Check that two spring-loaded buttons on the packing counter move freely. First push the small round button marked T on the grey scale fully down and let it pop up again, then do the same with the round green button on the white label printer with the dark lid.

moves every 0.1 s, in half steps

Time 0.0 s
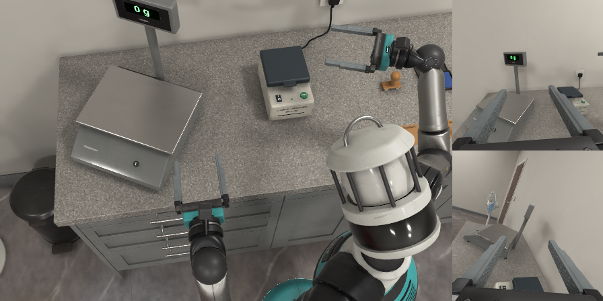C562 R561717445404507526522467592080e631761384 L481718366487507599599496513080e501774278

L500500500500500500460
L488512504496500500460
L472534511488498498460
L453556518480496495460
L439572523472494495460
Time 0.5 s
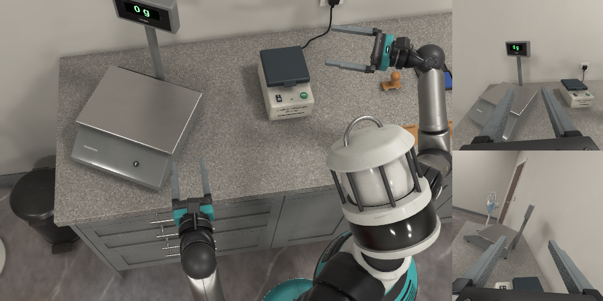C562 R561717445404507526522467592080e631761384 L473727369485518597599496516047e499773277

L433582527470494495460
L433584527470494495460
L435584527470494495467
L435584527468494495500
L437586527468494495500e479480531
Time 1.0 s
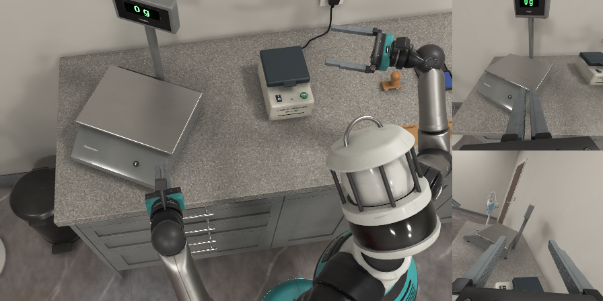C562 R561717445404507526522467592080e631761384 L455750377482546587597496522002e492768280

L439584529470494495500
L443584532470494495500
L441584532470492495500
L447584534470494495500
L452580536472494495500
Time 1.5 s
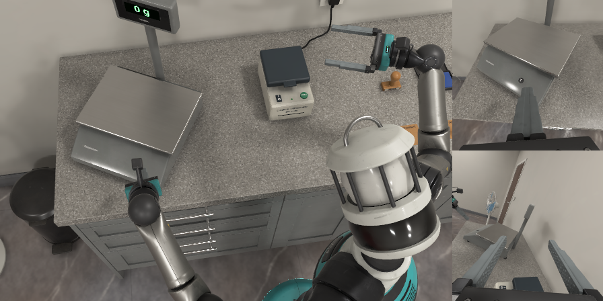C562 R561717445404507526522467592080e631761384 L439774386481570569596498528000e486761292

L465568533476494497500
L477554529480496499500
L487532519488498500500
L496512510
hold
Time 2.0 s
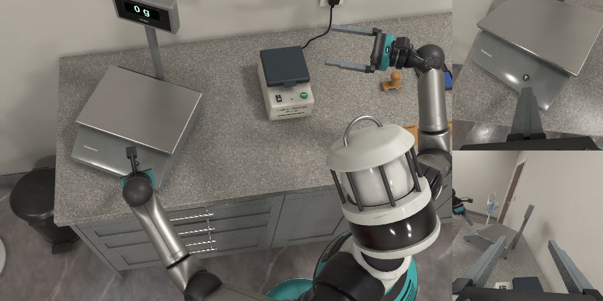C562 R561717445404507526522467592080e631761384 L435784392481578560595500531000e485754302

hold
L498500504
L481510519
L466520539
L466528545
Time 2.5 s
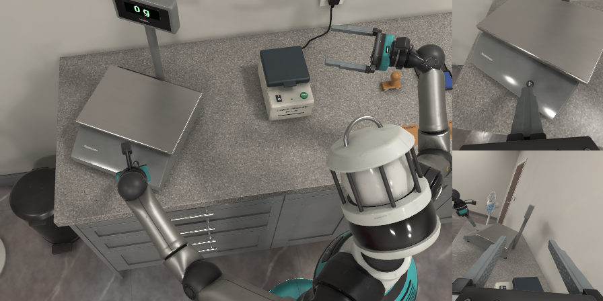C562 R561717445404507526522467592080e631761384 L430787397481578560595500530000e484749307

L476532539
L489524524
L498512510
L500508504
L502508504
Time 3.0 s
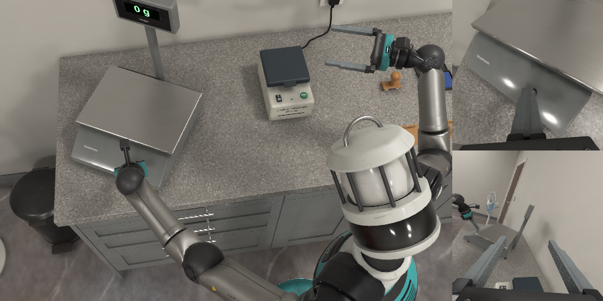C562 R561717445404507526522467592080e631761384 L428792402481578560595500531000e485742315

L502508506
L502508504
L502506504
L502508504
L502506504
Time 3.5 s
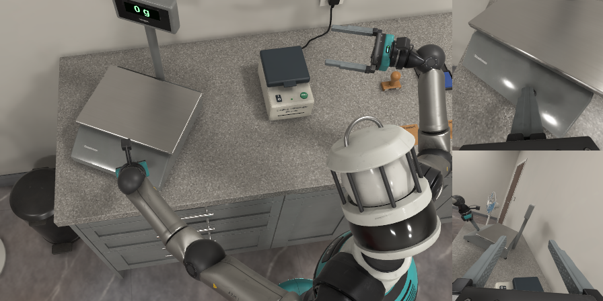C562 R562717445404507526522467592080e631760384 L429793403481578560595500531000e486741317

hold
hold
R498514502494506498460 L496486494
R498528502488514494460 L495466482
R496538498484520491460 L497448470e489528464
R496544498480524489460 L504438462500498500540e490528460
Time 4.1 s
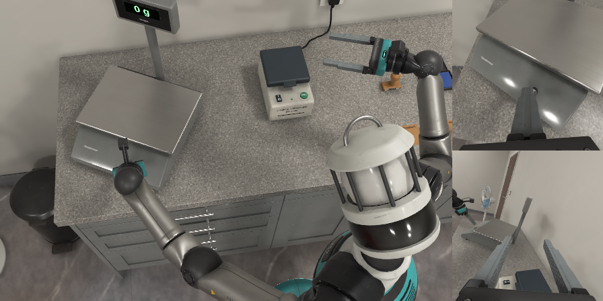C562 R561722445407513534530473592057e633762380 L428786399481578560595500530000e484745312

R496550500479526487460 L512430458500500500540e488522457
R498550500479526487460 L520426457500500500540e488518459
R498550500478526489461 L522428457500500498540
R498550500478526489500 L524434461500500498540
R496550500479524487500 L519446469500502498540
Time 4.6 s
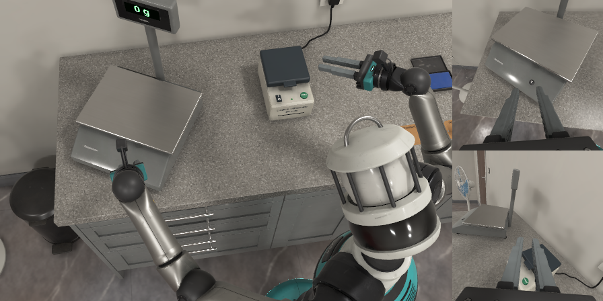C562 R560734445419530550548486587016e637762374 L432769389480577560595500531033e481749301

R498550500479524487500e486512501 L515460477498502500540
R500546502482524489500e426552507 L508478488498500500534
R500544502482524489500e382570509
R496544500480524489500e375558511 L500500500
R498546500480524489500e390540507
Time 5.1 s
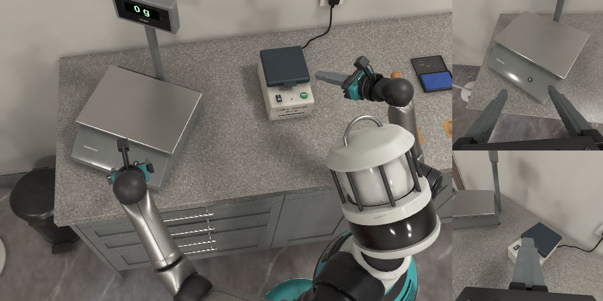C562 R560748445437549560567496574000e616774376 L435762384480578559595500531080e480748300

R500550500479524487500e402526504
R500550502479526487500e414516500
R500548502479526487500e424510497
R500550502479526487500e432506495
R500548504479526487500e436504493
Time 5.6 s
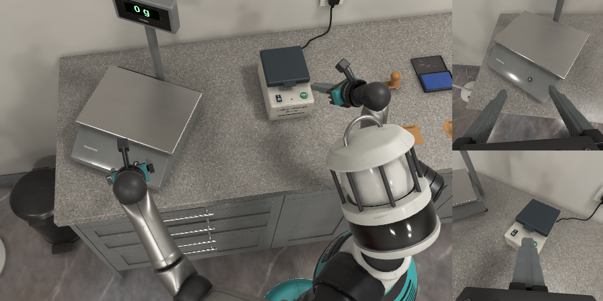C562 R560762445458567561583501556000e593779375 L435761384480578559595500531080e480748300

R500548504479528487500e440500494
R500546506481526487500e444498494
R500544508480524489500e448496496
R500538508482522491500e456494498
R500528508486516491500e464492499
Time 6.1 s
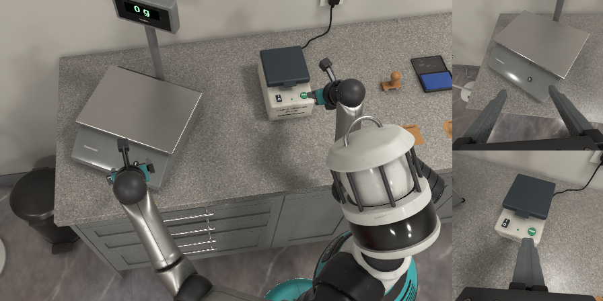C562 R559774447479582554594501535000e578778374 L435762384480578559595500531080e480748300

R500516506492510494500e478494501
hold
hold
R500502506
R497516530e480496501
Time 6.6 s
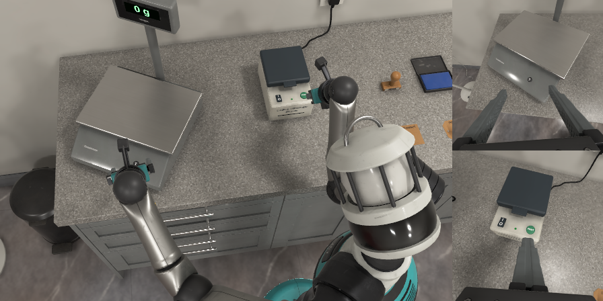C562 R559776448484584552595500531000e575777374 L435762384480578559595500531080e480748300

R494532554e462488502
R492544554e458488496
R496546542e462490490
R497534522e470494489
R500518508e480496489
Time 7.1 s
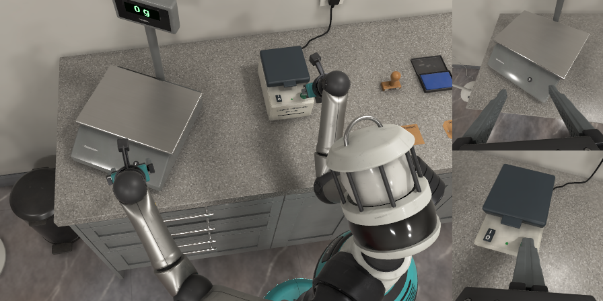C562 R558786459483584551595500531000e566774373 L435762384480578559595500531080e480748300

R500510502e484498489
R500510500e486498489
R500510500e486498491
R500510500e486498491
R500512500e486498491
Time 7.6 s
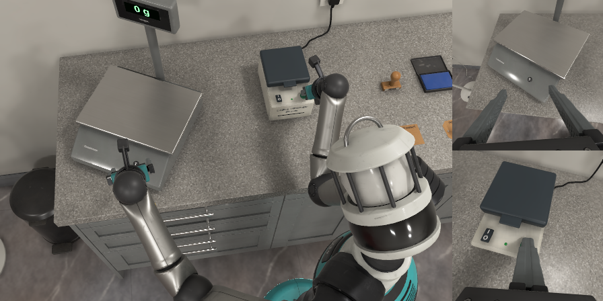C562 R558788459483584552595500531000e562773371 L435762384480578559595500531080e480748300

R500516500e488498492
R500518500e492498494
hold
hold
hold
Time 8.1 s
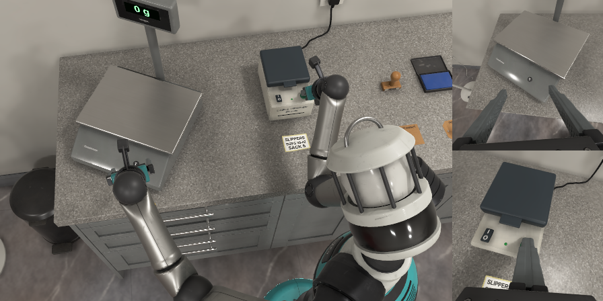C562 R558788459483583553595499531000e560773371 L435761384480578560595500531080e480748300

R500496500e486492505
R500472498e469478513
R504444490e455466514
R509430478500500500540e451460514
R511424466500500500540e452458510
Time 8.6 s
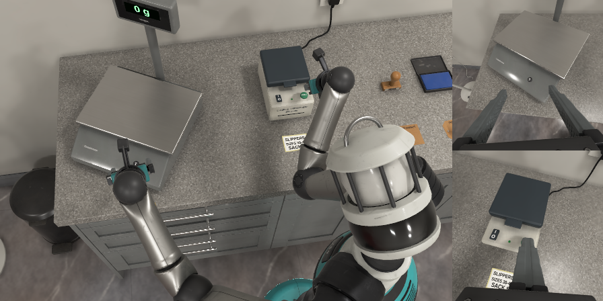C562 R559776456483584552595500531002e551766373 L435762384480578559595500531080e480748300

R514424459500500500540e454456510
R514426455500500500540e456454510
R516432455500500500540e458452510
R514446463500500500540e466456509
R509460472498502500540e470458505
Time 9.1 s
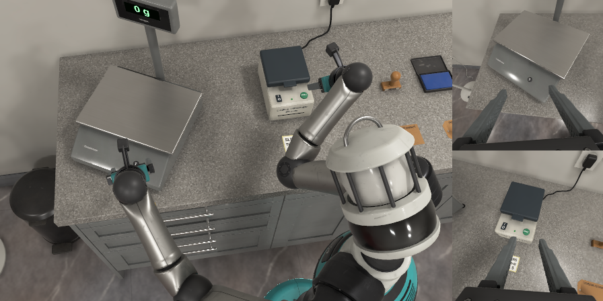C562 R563759445483583552595500531047e540754376 L435762384480578559595500531080e480749300

R505478484498500498537e480472501
hold
R502500500
hold
hold
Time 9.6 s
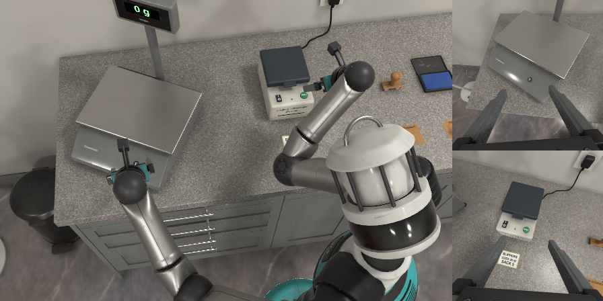C562 R563757443483584552595500531079e537750376 L435762384480578559595500531080e480748300

hold
hold
hold
hold
hold
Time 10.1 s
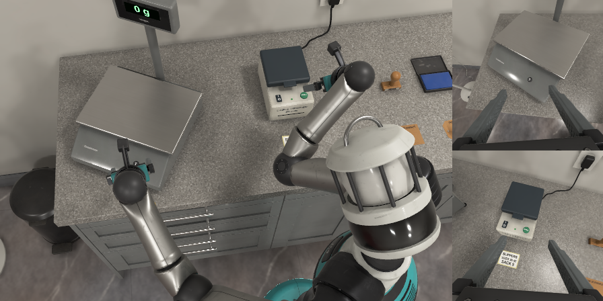C562 R563757443483584552595500531079e537750376 L435762384480578559595500531080e480748300

hold
hold
hold
hold
hold
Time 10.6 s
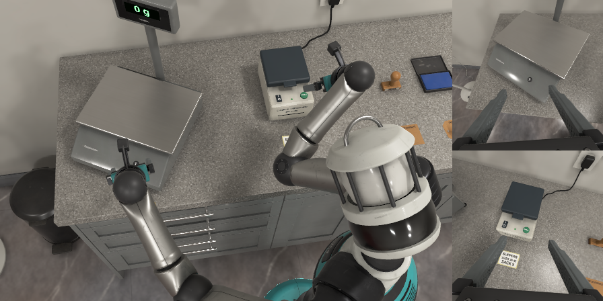C562 R563757443483584552595500531079e537750376 L435762384480578559595500531080e480748300

done
